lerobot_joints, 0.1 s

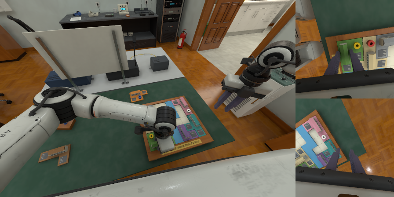R joints 111 87 -111 119 -89 90 -116, 349 -410 948, 0 0 -100, -54 -84 0, 34. L joints 74 -4 -101 102 -107 84 23, 271 -88 820, -1 0 -100, 100 9 -1, 34. Torso joints 378. Base. Camera 145 -13 1342, 62 -11 -77, -17 -99 0
{"right_j1.pos": 111.3, "right_j2.pos": 87.4, "right_j3.pos": -111.2, "right_j4.pos": 119.3, "right_j5.pos": -89.2, "right_j6.pos": 89.7, "right_j7.pos": -115.8, "right_grip.pos": 27, "left_j1.pos": 74.5, "left_j2.pos": -3.6, "left_j3.pos": -100.9, "left_j4.pos": 101.8, "left_j5.pos": -107.0, "left_j6.pos": 83.5, "left_j7.pos": 22.9, "left_grip.pos": 27, "t1.pos": 378.4, "forward.pos": 0.0, "left.pos": 0.0, "turn_left.pos": 0.0}

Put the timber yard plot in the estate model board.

{"right_j1.pos": 111.3, "right_j2.pos": 87.4, "right_j3.pos": -111.2, "right_j4.pos": 119.3, "right_j5.pos": -89.2, "right_j6.pos": 89.7, "right_j7.pos": -115.8, "right_grip.pos": 27, "left_j1.pos": 75.0, "left_j2.pos": -3.6, "left_j3.pos": -100.2, "left_j4.pos": 102.2, "left_j5.pos": -106.4, "left_j6.pos": 84.1, "left_j7.pos": 23.1, "left_grip.pos": 27, "t1.pos": 378.4, "forward.pos": 0.0, "left.pos": 0.0, "turn_left.pos": 0.0}
